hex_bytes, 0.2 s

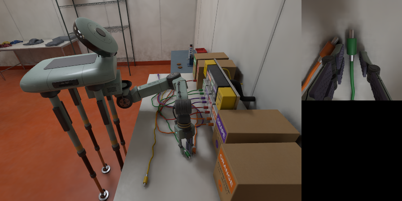R 125 659 508, 6 98 -17, -95 0 -33, 28. Base. Camera 682, -4 56 83, 100 8 0

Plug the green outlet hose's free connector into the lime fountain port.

83B80280D800800800C52800800800
